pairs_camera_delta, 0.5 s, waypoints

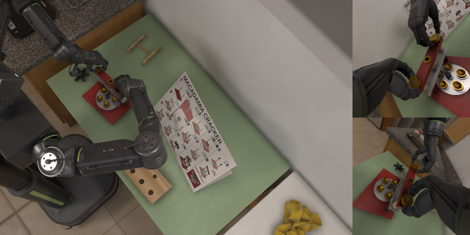R -224 -112 1493, -3 34 94, -58 -77 26, 32, tips 13 17 104, 20 62 105, 5 62 105, -8 35 55, -18 33 49. L -332 -205 1521, -5 33 94, -96 25 -14, 32, tips 13 -17 104, 20 -62 105, 5 -62 106, -8 -34 54, -18 -34 48. Base. Camera 1550, 4 -33 -94

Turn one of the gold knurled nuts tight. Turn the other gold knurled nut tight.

R: position x=+0 y=+1 z=-2 rotation rx=+3.0 ry=-22.5 rz=-61.8 grip=-1 thumb thumb_x=+0 thumb_y=+0 thumb_z=+0 index index_x=+0 index_y=-1 index_z=+0 ring ring_x=+0 ring_y=-1 ring_z=+1 little little_x=+0 little_y=+0 little_z=+0 | L: position x=+2 y=+1 z=-1 rotation rx=+3.6 ry=-20.8 rz=-61.4 grip=+1 thumb thumb_x=+0 thumb_y=+0 thumb_z=+0 index index_x=+0 index_y=+1 index_z=+0 middle middle_x=+0 middle_y=+0 middle_z=+0 ring ring_x=+0 ring_y=+0 ring_z=+1 little little_x=+1 little_y=+1 little_z=+2 | base forward=+0 left=+0 turn_left=+0.0
